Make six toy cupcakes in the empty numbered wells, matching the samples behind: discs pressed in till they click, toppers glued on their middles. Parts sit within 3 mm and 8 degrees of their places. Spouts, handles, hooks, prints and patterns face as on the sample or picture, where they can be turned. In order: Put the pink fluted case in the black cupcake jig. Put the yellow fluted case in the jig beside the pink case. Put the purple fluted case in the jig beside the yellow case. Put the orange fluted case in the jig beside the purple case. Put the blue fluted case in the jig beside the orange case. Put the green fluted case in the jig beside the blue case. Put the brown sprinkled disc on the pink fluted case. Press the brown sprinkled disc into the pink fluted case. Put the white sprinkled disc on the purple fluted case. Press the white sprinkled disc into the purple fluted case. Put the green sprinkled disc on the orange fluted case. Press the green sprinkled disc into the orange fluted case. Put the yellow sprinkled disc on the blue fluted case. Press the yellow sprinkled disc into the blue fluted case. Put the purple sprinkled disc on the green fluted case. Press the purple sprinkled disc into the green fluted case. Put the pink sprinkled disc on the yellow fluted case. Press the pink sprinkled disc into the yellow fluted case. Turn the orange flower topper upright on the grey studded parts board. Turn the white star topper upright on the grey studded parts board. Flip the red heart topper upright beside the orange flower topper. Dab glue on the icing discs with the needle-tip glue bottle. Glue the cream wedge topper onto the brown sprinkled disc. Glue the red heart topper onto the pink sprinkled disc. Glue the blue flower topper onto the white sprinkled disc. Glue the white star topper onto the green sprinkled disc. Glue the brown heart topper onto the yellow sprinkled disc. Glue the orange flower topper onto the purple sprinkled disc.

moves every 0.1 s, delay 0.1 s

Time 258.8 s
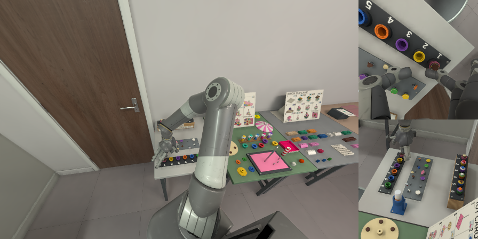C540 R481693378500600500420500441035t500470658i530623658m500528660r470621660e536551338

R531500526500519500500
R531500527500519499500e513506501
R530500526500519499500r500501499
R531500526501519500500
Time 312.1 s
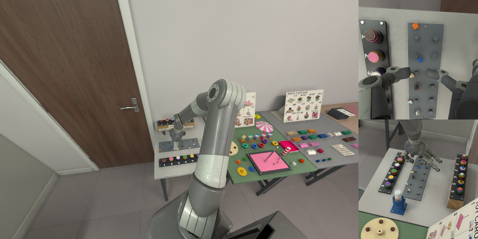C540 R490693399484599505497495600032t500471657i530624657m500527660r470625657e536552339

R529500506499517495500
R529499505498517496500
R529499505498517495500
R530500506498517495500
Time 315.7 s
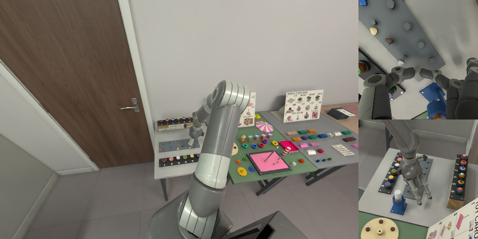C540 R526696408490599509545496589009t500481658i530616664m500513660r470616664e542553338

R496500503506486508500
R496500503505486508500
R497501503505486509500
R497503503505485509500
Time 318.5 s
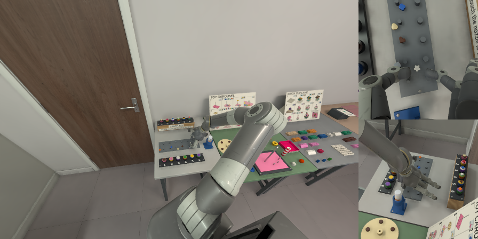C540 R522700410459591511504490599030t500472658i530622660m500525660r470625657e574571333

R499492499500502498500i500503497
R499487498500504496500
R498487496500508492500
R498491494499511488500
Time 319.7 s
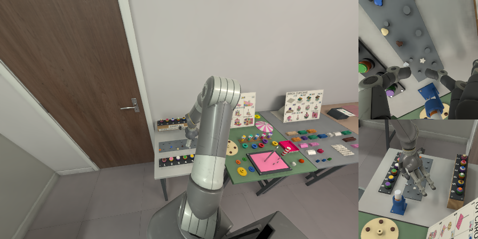C540 R521693404511599508546487588030t500472658i530625657m500525660r470625657e526548336

R498500495494513487500
R498501495493513487500
R497502496492513488500
R497502496492513489500
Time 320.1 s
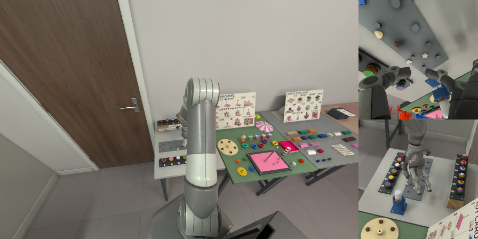C540 R520693402529596494560486579030t500472658i530625657m500525660r470625657e513551342

R498502496492513489500
R498502495491513489500
R498503496491513490500
R498504496491513490500
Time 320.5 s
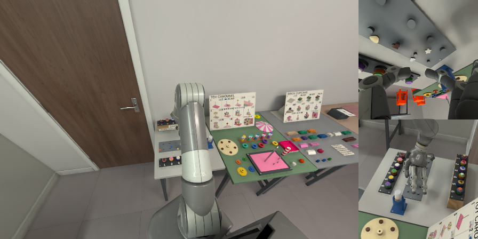C540 R520694400540588475573485566030t500472658i530625657m500525660r470625657e505559349

R499505496490513491500
R499507496490512492500
R499510497492510494500
R500512498494507496500
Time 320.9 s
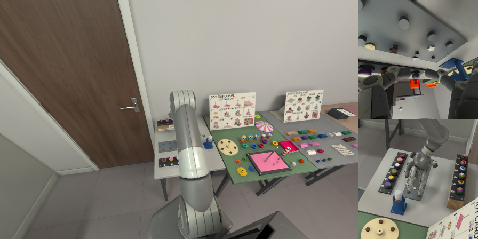C540 R519697398543580459581485556030t500472658i530625657m500525660r470625657e500571357

R500508499497503498500
hold
hold
hold
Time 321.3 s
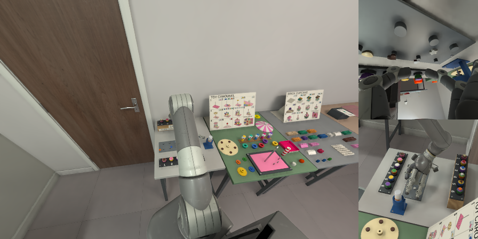C540 R519699398544578455583485554030t500472658i530625657m500525660r470625657e499575359

hold
R501506500t500505500m500495500
R501512499500500499500
R501513499t500505500m500495500
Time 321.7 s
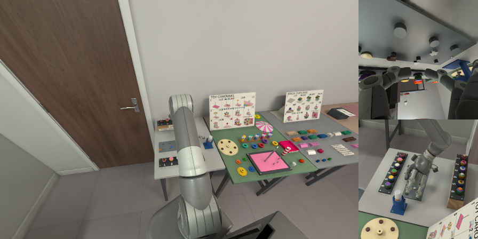C540 R519701398544578455583484554024t500475658i530625657m500522660r470625657e499576360

R500509500t500504500m500495500
R500504500m500495500
Rt500503500m500495500
Rt500503500m500495500
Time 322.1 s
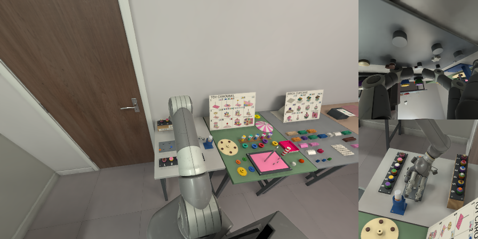C540 R519703398544578455583484554015t500478658i530625657m500517660r470625657e499578361

Rt500504500m500495500
Rt500504500m500495500
Rt500504500m500495500
Rt500504500m500495500
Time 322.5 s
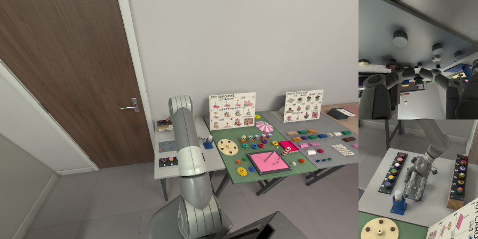C540 R519703398544578455583484554007t500481658i530625657m500512661r470625657e499578361

Rt500500499i500499501m500498498r500499501
R500500501500500500500i500495504r500497503
R499493500501499501500i500494505r500496503e504493497
R496485500502496502500i500493505r500496503e504483491
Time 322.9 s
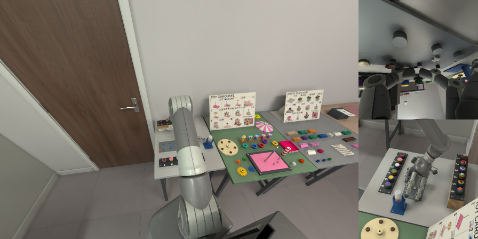C540 R519701397544579457582485555007t500480658i530620660m500511660r470621660e499577360

R492484499504491504500
R488488499506487505500t500502500i500497503m500498500r500496503
R487492499507485507500
R486495499507485508500
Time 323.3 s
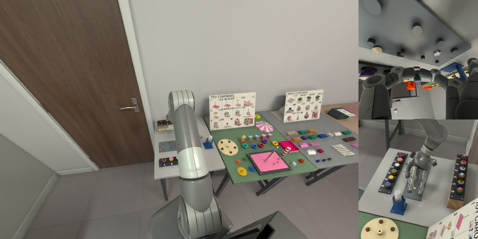C540 R515697398544585471572486568007t500481658i530617663m500511660r470618663e500565353

R487497499507485508500
R486498500506485509500
R487498500506485509500i500501499r500499501
R488498499505485509500
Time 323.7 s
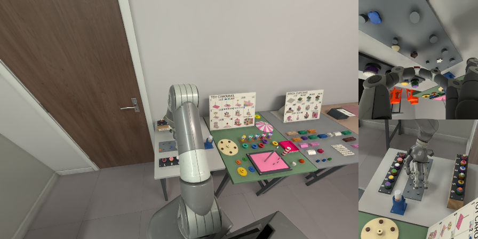C540 R508696398536593491554487583007t500481658i530617664m500511661r470616664e502556346

R487499499504485510500
R487500500504485510500i500499501
R488500501504485510500
R487499500503485511500
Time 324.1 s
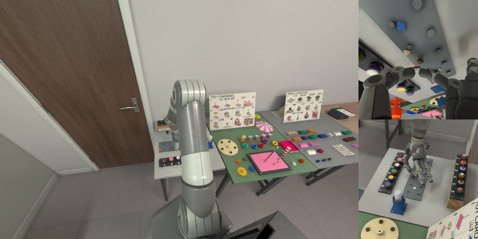C540 R502696398525597502537489592007t500481658i530617664m500511661r470616664e507551340

R487499500503485511500i500501499
R488500501502485511500
R488500501501485511500e528499498
R488500501501485511500i500499500e531501500
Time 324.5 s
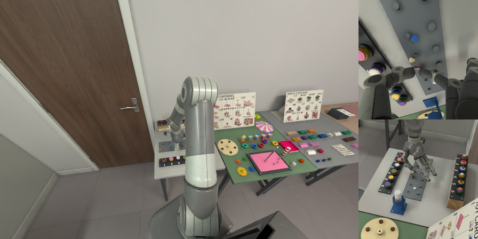C540 R496696399507599509516490598007t500481658i530617663m500511661r470616664e516548338

R489500501500485511500
R488500501499486511500
R488501501498486511500
R488501501498485511500
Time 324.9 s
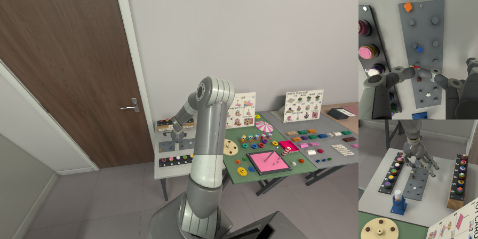C540 R490696399490599507495492600007t500481658i530616664m500511661r470616664e530551340

R487501502498485512500
R487500502497485512500
R487500502496485511500
R487501502496486510500
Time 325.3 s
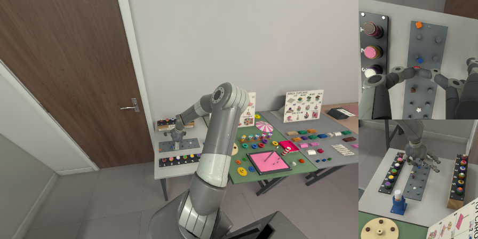C540 R483696399471596497470494595007t500481658i530616664m500511661r470616664e544560343

R486501502495485510500
R486501503494485511500
R487501503494486510500
R487501502494485509500
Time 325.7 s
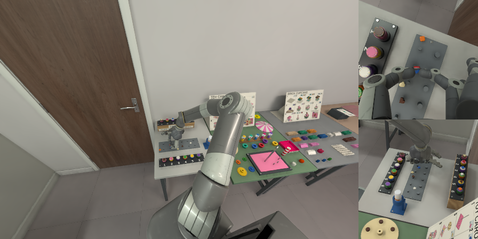C540 R478696400461591484453495588007t500481658i530616664m500511661r470616664e553573350

R486501502493485509500
R485501503493485509500
R485501503492485508500
R485501502492485507500
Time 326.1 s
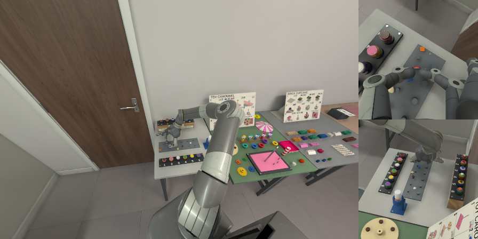C540 R471696401456582464434497575007t500481658i530616664m500511661r470616664e552587358

R485502502492486507500
R485502503491486507500
R484503503490485506500
R484505502490485505500
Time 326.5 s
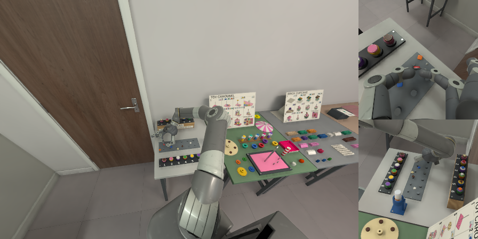C540 R465697402458571444419498558007t500481658i530616664m500511661r470616664e541601367

R484507502490485504500
R485509502491486504500
R488512501493490503500
R493514500495494501500
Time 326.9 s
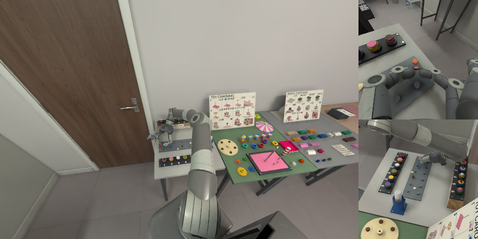C540 R459700402467560428409500542007t500481658i530616664m500511661r470616664e524616373

R498511500498497500500
R499508500
hold
R500502500500500500500
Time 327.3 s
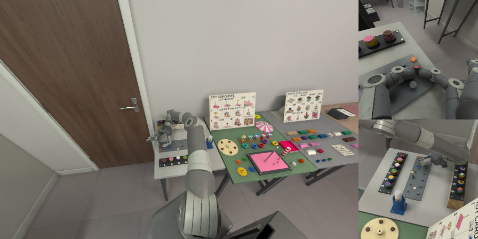C540 R458704402468559426408500539007t500481658i530616664m500511661r470616664e520621374

hold
hold
Ri500500501m500498499
Rt500501500i500500501m500499500
Rt500499500i500499500m500501500
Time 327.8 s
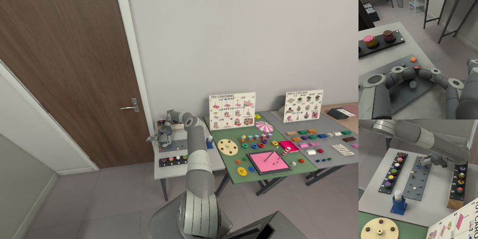C540 R458704402468559426408500539007t500481658i530617663m500511661r470616664e520621374

R500499499t500497500m500502500
R500491499501500499500t500496500i500498500m500504500
R500483499504499498500t500495500i500503497m500505500e510481498
R500481500509499496500t500491500i500509493m500513500r500504497e513469496
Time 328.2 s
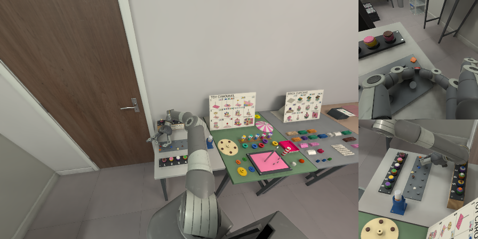C540 R458700402470561427408500539014t500478658i530610669m500515661r470616664e522616373

R500483499514498494500t500494500i500511491r500506495e515459493
R499487498517498494500i500511491m500508499r500507494e514456491
R499491498517498494500t500499500i500508493e511459489
R499493499517498493500i500508494r500503497e508462488
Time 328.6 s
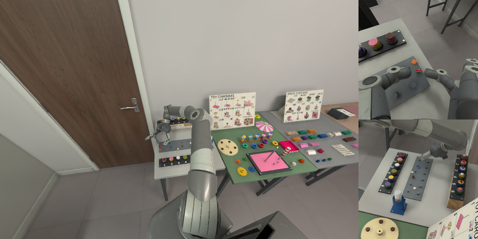C540 R458695402477577441407500536029t500472658i530617664m500525660r470622659e527598370

R499495499517498493500i500507494r500502498
R500496498517498494500i500505496
R500497498518498494500i500503497
R499498497518498494500
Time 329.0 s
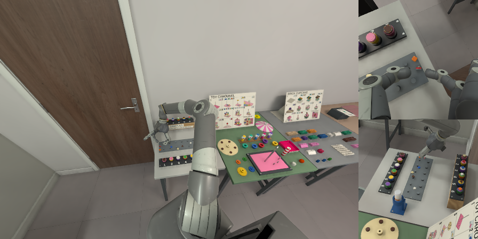C540 R458694402487592462406500534030t500472658i530624658m500525660r470624657e529583364

R498499497517498494500i500502498
R499499498517498494500i500504496
R500500498518497494500
R500500497518497495500
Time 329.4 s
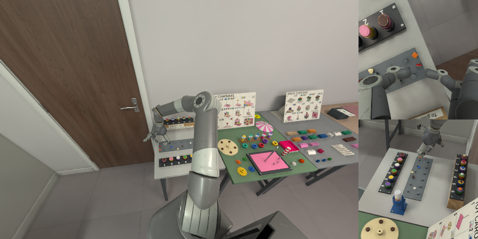C540 R458694401496599488405500531030t500472658i530622660m500525660r470624657e525570357

R499500497517498495500
R500501498517498494500e479477484
R500502498518498494500
R500503498518498495500
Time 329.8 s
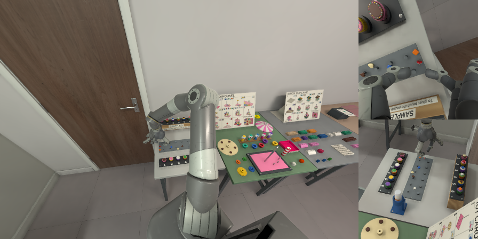C540 R458694401504599514404500527030t500472658i530622660m500525660r470624657e516559350

R499505498517498495500
R500508498514498496500
R500510499510499497500
R500507500506500498500
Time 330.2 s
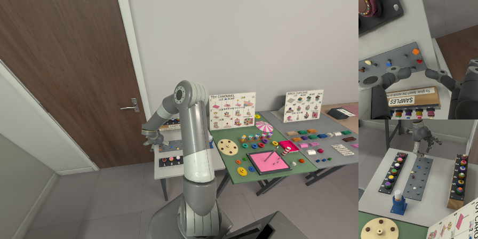C540 R458697401509593536403500525030t500472658i530622660m500525660r470624657e504555345

hold
hold
hold
R498507501500497501500t500505500i500503497m500495500
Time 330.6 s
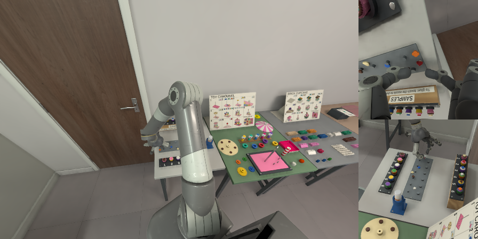C540 R458698401511591540403500525030t500472658i530622660m500525660r470624657e503556345

R496514502500495501500
R498514502500496500500t500505500
R500509501t500504500m500495500
R500504500m500495500
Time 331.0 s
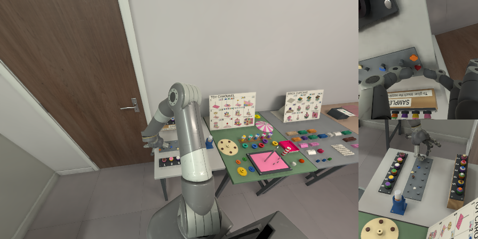C540 R457703401508591540402500520021t500477658i530621660m500521660r470624657e502559348

Rt500503500m500495500
Rt500503500m500495500
Rt500504500m500495500
Rt500504499m500495500
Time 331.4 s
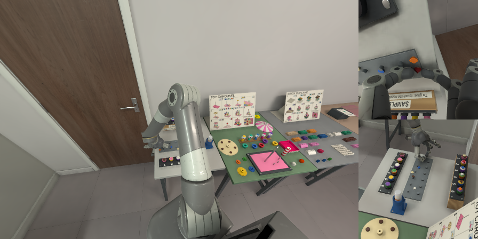C540 R457704401508591540402500520011t500480658i530621661m500514660r470624657e502559348

Rt500505499m500495500
Rt500500499m500499499
Rt500500499i500502498m500498498r500497503
R500499500499500500500i500501499r500496504
